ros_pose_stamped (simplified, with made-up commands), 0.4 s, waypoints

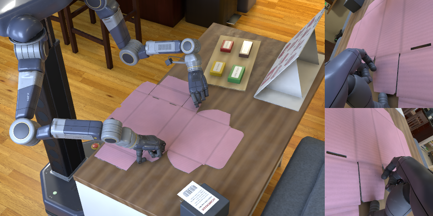R 550 -199 1, 18 -1 -98, 56 83 10, 29, tips 17 16 107, 16 78 108, 6 44 74, -10 40 66, -21 39 60. L 563 154 0, 19 -1 -98, -49 86 -10, 30, tips 16 -16 107, 16 -77 107, 6 -44 75, -10 -40 66, -21 -39 59. Base. Camera 1186 -1169 1320, -38 63 -68, 88 48 -4
right_pose: {position: {x: 0.5500, y: -0.1985, z: 0.0010}, orientation: {x: 0.295, y: 0.951, z: 0.023, w: 0.090}}
right_gripper: {position: 0.0294}
right_thumb: {thumb_x: 0.0167, thumb_y: 0.0163, thumb_z: 0.1069}
right_index: {index_x: 0.0160, index_y: 0.0776, index_z: 0.1075}
right_middle: {middle_x: 0.0064, middle_y: 0.0438, middle_z: 0.0744}
right_ring: {ring_x: -0.0099, ring_y: 0.0400, ring_z: 0.0662}
right_little: {little_x: -0.0215, little_y: 0.0390, little_z: 0.0599}
left_pose: {position: {x: 0.5634, y: 0.1537, z: 0.0000}, orientation: {x: -0.258, y: 0.962, z: -0.029, w: 0.089}}
left_gripper: {position: 0.0298}
left_thumb: {thumb_x: 0.0161, thumb_y: -0.0159, thumb_z: 0.1072}
left_index: {index_x: 0.0161, index_y: -0.0775, index_z: 0.1072}
left_middle: {middle_x: 0.0064, middle_y: -0.0439, middle_z: 0.0745}
left_ring: {ring_x: -0.0097, ring_y: -0.0397, ring_z: 0.0661}
left_little: {little_x: -0.0214, little_y: -0.0390, little_z: 0.0593}
base: {forward: 0.0000, left: 0.0000, turn_left: 0.000}

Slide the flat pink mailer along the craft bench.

right_pose: {position: {x: 0.5064, y: -0.2389, z: 0.0183}, orientation: {x: 0.295, y: 0.951, z: 0.023, w: 0.089}}
right_gripper: {position: 0.0285}
right_thumb: {thumb_x: 0.0169, thumb_y: 0.0171, thumb_z: 0.1065}
right_index: {index_x: 0.0154, index_y: 0.0770, index_z: 0.1075}
right_middle: {middle_x: 0.0064, middle_y: 0.0438, middle_z: 0.0745}
right_ring: {ring_x: -0.0098, ring_y: 0.0403, ring_z: 0.0658}
right_little: {little_x: -0.0208, little_y: 0.0388, little_z: 0.0593}
left_pose: {position: {x: 0.5239, y: 0.1990, z: 0.0168}, orientation: {x: -0.259, y: 0.961, z: -0.029, w: 0.089}}
left_gripper: {position: 0.0292}
left_thumb: {thumb_x: 0.0161, thumb_y: -0.0165, thumb_z: 0.1069}
left_index: {index_x: 0.0159, index_y: -0.0775, index_z: 0.1068}
left_middle: {middle_x: 0.0064, middle_y: -0.0440, middle_z: 0.0745}
left_ring: {ring_x: -0.0098, ring_y: -0.0396, ring_z: 0.0661}
left_little: {little_x: -0.0212, little_y: -0.0390, little_z: 0.0591}
base: {forward: 0.0000, left: -0.0001, turn_left: 0.000}
